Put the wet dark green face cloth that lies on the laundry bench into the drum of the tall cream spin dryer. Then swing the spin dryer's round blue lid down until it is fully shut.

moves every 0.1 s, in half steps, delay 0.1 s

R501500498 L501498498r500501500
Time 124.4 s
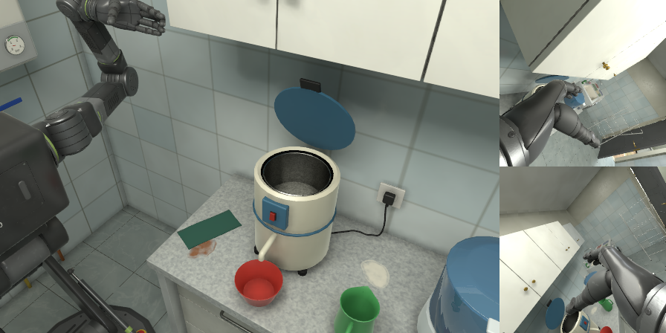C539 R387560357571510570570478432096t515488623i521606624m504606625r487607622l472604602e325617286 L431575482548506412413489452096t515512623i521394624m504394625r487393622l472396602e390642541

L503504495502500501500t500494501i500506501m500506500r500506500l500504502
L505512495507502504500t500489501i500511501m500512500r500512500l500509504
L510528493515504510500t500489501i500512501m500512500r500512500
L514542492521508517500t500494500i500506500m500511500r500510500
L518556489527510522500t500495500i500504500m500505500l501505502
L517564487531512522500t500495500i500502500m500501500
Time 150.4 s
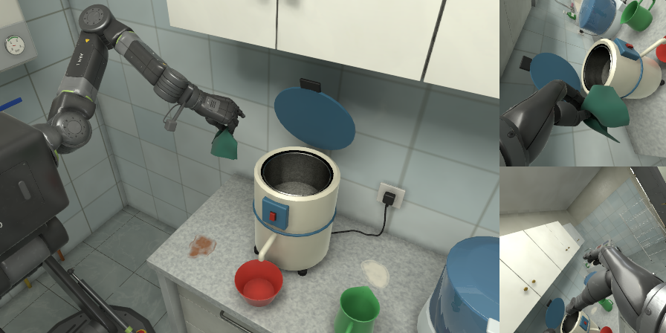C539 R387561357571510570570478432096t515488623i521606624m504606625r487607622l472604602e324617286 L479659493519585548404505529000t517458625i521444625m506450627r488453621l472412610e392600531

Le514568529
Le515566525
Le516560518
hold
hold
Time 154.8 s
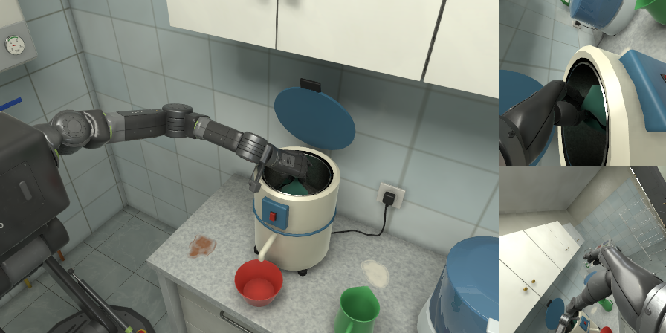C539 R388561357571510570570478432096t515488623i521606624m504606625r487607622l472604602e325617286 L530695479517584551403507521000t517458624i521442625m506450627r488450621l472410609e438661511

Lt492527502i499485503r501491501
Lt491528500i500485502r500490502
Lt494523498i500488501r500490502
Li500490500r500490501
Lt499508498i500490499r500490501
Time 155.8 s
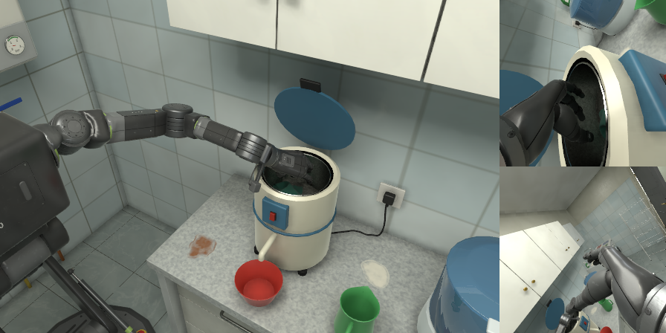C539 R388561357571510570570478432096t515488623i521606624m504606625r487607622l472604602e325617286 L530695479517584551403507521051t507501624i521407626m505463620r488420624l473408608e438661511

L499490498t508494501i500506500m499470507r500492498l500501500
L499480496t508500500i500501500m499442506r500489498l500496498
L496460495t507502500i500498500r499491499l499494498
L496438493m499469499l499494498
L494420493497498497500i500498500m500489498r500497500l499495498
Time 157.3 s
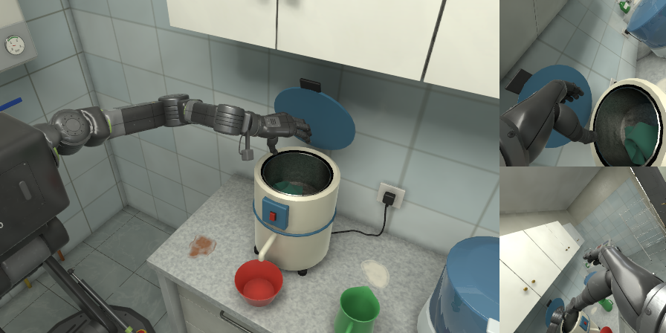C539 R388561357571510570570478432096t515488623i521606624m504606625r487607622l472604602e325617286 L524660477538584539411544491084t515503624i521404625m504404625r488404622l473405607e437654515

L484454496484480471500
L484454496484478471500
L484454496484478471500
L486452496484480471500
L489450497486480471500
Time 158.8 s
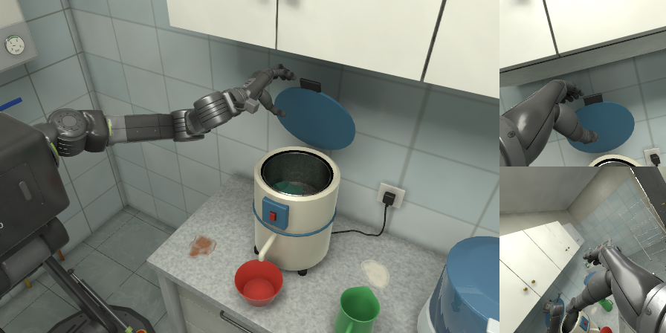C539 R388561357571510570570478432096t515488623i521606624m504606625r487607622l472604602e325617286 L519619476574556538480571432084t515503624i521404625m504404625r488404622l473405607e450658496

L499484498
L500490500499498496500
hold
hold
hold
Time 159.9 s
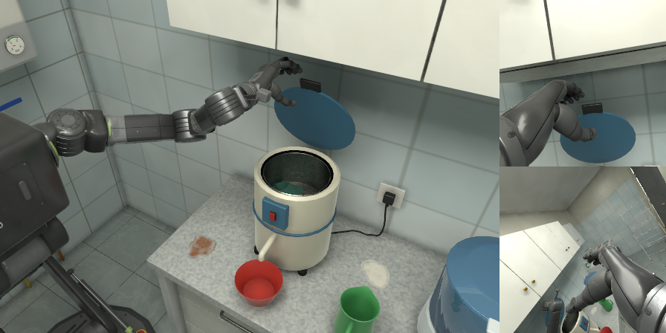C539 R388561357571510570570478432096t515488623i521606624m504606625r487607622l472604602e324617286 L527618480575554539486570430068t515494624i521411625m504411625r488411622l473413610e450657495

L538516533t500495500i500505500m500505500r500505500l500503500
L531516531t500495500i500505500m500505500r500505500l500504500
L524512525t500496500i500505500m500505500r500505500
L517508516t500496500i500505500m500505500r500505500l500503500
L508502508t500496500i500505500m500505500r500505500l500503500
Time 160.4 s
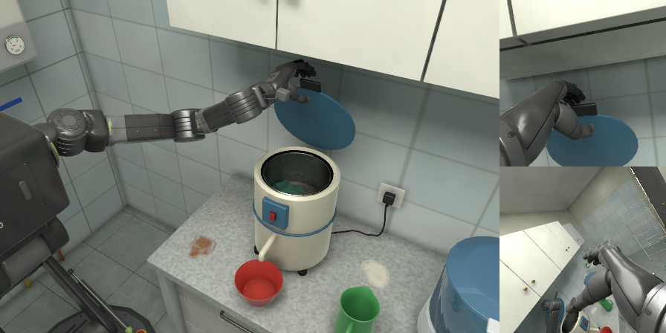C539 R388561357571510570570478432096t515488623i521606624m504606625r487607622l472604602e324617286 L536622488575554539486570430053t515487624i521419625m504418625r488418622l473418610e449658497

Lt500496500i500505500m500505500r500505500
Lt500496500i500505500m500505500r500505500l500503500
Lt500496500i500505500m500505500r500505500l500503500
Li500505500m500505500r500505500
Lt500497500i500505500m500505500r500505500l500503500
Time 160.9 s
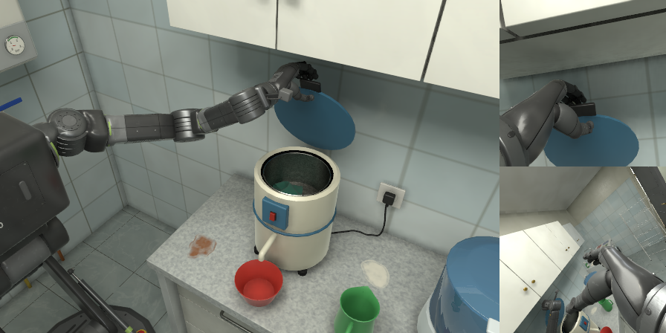C539 R388561357571510570570478432096t515488623i521606624m504606625r487607622l472604602e324617286 L537622489575554539486570430040t515481624i521427625m504426625r488426622l473423610e449658497

Lt500497500i500505500m500505500r500505500l500503500
Lt500496500i500505500m500505500r500505500l500503500
Li500505500m500505500r500505500l500503500
Lt500496500i500505500m500505500r500505500l500503500
Lt500496500i500505500m500505500r500505500l500504500
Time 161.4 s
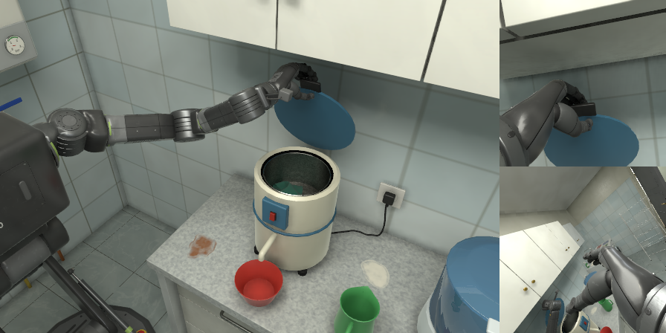C539 R388561357571510570570478432096t515488623i521606624m504606625r487607622l472604602e324617286 L537622489575554539486570430028t515477624i521434625m504434625r488434622l473427610e449658497

L498498499502502499500t500496500i500505500m500505500r500505500l500504500
L493502490t499496500i500505500m500505500r500505500l500505500
L486508479504504499500t499496500i500505500m500505500r500505500l500505500e494502510
L475518461508506500500t500496500i500506500m500505500r500505500l500506500
L464528448512510499500t500496500i500506500m500505500r500505500l500506500
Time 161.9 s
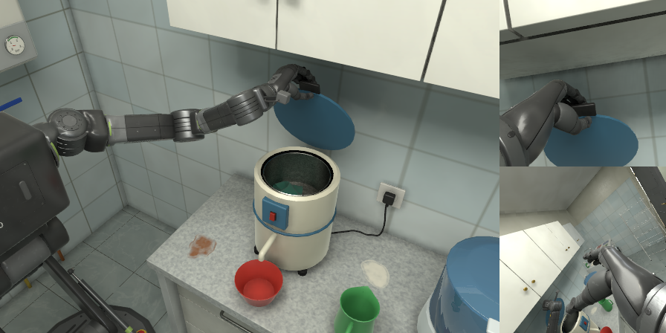C539 R388561357571510570570478432096t515488623i521606624m504606625r487607622l472604602e325617286 L535623486576552539485572432014t515471624i521442626m504441625r488441622l473434610e448658499

L458542433515512500500t500501500i500506500m500505500r500500499l500506500
L455552428516512500500i500500499m500505500l500506500
L454562426519512501500t500496499i500503499m500501499r500501500l500508500e487524506
L457568429519512501500t501488497i500504498r499500500l500509499
L459574435519512503500t501483496i499508498m500501499r500501500
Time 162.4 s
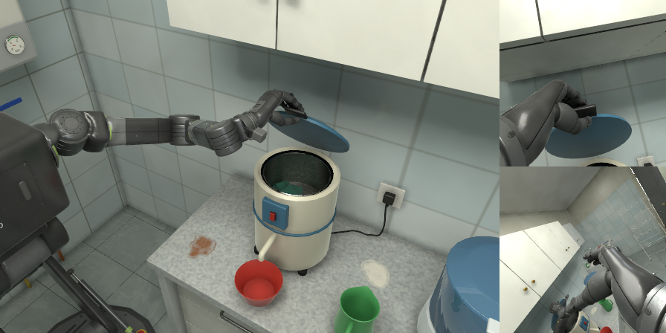C539 R388561357571510570570478432096t515488623i521606624m504606625r487607622l472604602e324617286 L525636469580547538479581445010t515471624i521446625m504446625r488443622l472444610e444665501

L462580440519510503500t501485496i499508497m500503498r500502499
L466586445521510502500i499509496m500504498r500501500
L469588450522508504500i499511496m500505498l500501500e489530497
L474590458520508505500i499510497r500501500e490528494
L477588463518506505500t501486496e490530493
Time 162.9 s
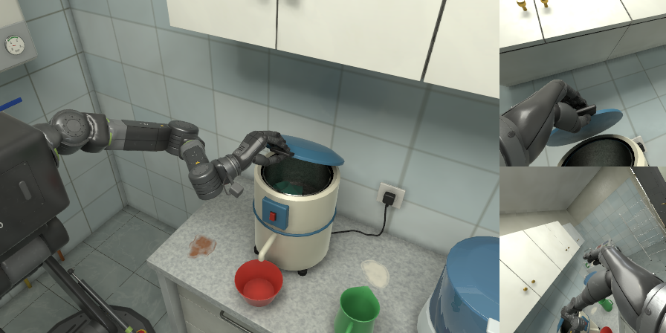C539 R388561357571510570570478432096t515488623i521606624m504606625r487607622l472604602e325617286 L516657455582542539473589462006t515468624i521447625m504447625r487444621l472450609e441673500

L481586470518504505500e487530491
L485578477518504505500
L487568483514504504500t501484495i500508497m500502499
L490554486511502503500
L493538490507500504500
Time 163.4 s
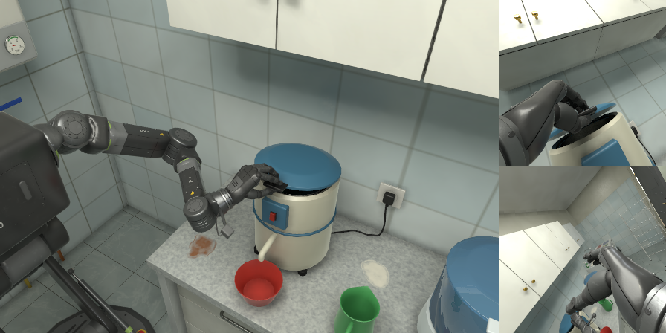C539 R388561357571510570570478432096t515488623i521606624m504606625r487607622l472604602e325617286 L513677450583538542469592477007t515469625i521447626m504446625r488445621l472450609e438680498

L494528493505500505500
L496516495503500503500
L496514495502500501500
L496510495
L496508495501502504500
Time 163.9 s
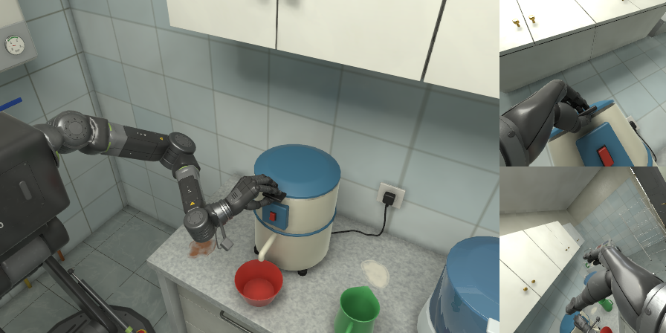C539 R388561357571510570570478432096t515488623i521606624m504606625r487607622l472604602e324617286 L512684449582537544469593481008t515468625i521446626m504445625r488445621l472450609e437682497

L497506497i499511495
L497506497
L499506496501500502500
Lt500486496m501506498r500501500
L499504496
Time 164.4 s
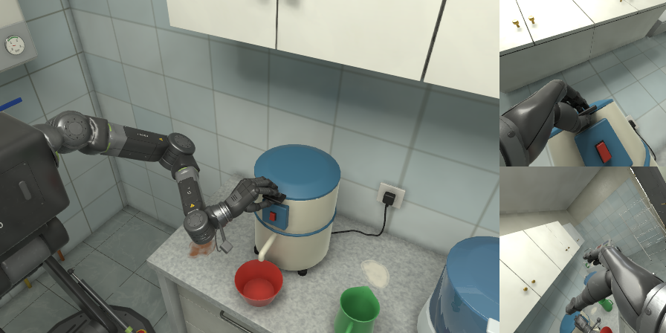C539 R387561357571510570570478432096t515488623i521606624m504606625r487607622l472604602e324617286 L512685449582536544468593482008t515467624i521445626m504444626r487445621l472450609e437682497

hold
L499504496
hold
hold
Lt500494498i500507498m500504498
L496504493t500501500i500501500m500501500r500501500
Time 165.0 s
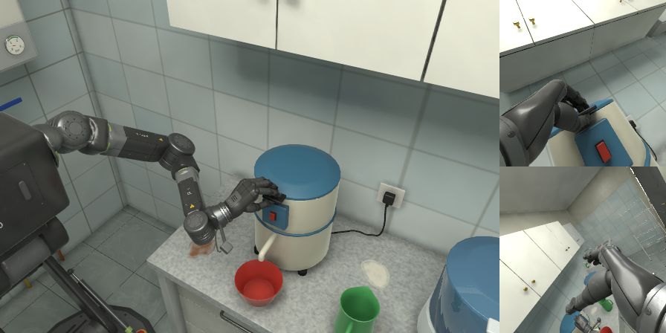C539 R387561357571510570570478432096t515488623i521606624m504606625r487607622l472604602e324617286 L512685449582536544468593482008t515467624i521444626m504444626r487445621l472450609e437682497

L492506486i500499500m500499500r500499500l500499500
L486504479t500502500i500499500m500499500r500498500l500498500
L474496468t500503500i500500499m500499499r500498499l500497500
L465486458t500503500i499500499m500499499r500498499l500496500e494528473
L461464451t500507500i499488499m500492498r500491500l500487500e490538463
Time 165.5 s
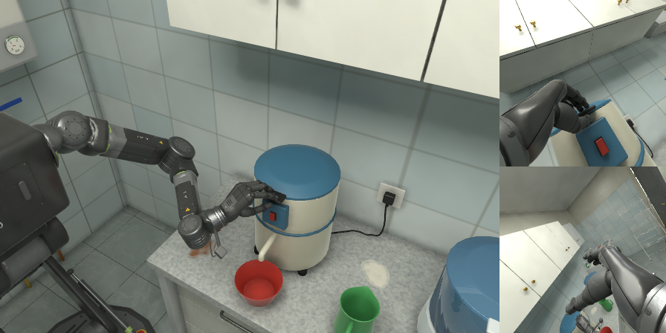C539 R388561357571510570570478432096t515488623i521606624m504606625r487607622l472604602e324617286 L507685443582537543467593482014t515470624i521441626m504440627r487441621l472447609e437686493

L460446455t500512500i500485499m500488499r500487500l500481501e489540460
L464434460t500516500i500484499m500484499r500484500l499480501e488536458
L470434467t500517500i500485499m500483500r500482500l500479500e488532458
L479444477t500518500i500484500m500484500r501486501l501482500e492524465
L488464487t500518500i500483500m500482500r501483500l501484498e495516476
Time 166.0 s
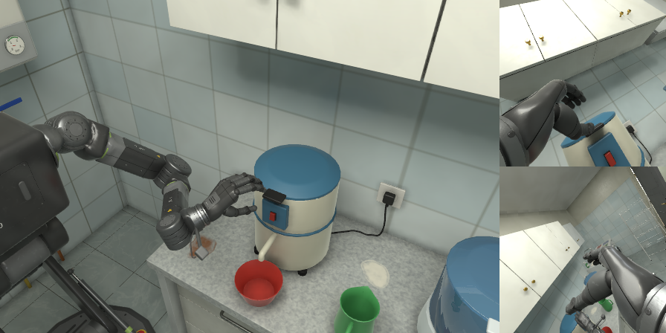C539 R387561357571510570570478432096t515488623i521606624m504606625r487607622l472604602e325617286 L499670433582538544467593482058t515491625i521418625m504418625r487418622l471417610e434694483

L495482495t500513500i500486500m500486500r500485500l501489497e497508488
Lt500506500l500492497
hold
L500500500
hold
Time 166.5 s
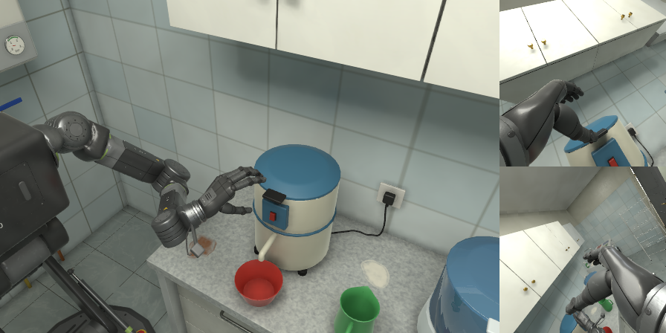C539 R387561357571510570570478432096t515488623i521606624m504606625r487607622l472604602e325617286 L498668432582538544467593482084t515503625i521404626m504404625r487404622l472404607e433695481

hold
hold
L502500501
hold
hold
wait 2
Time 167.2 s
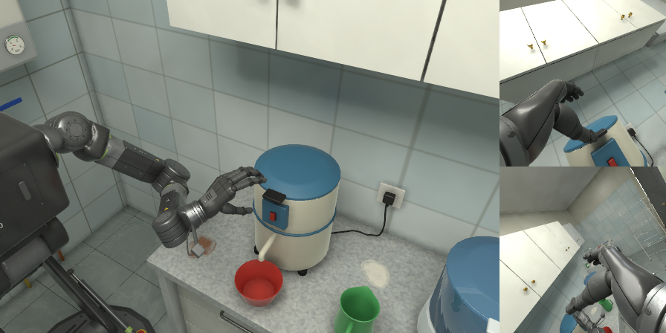C539 R387561357571510570570478432096t515488623i521606624m504606625r487607622l472604602e325617286 L498668432582538544467593482084t515503625i521404626m504404625r487404622l472404606e433695481

hold
hold
hold
hold
hold
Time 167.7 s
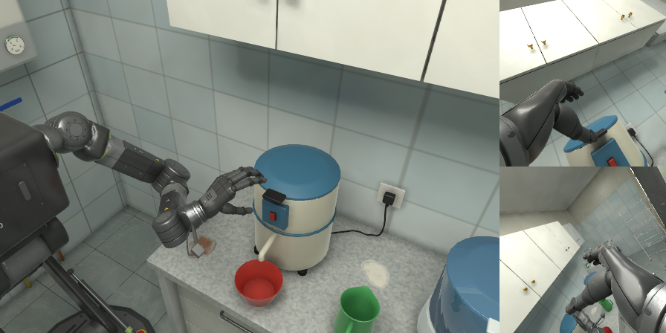C539 R387561357571510570570478432096t515488623i521606624m504606625r487607622l472604602e325617286 L498668432582538544467593482084t515503625i521404626m504404625r487404622l472404606e433695481

done
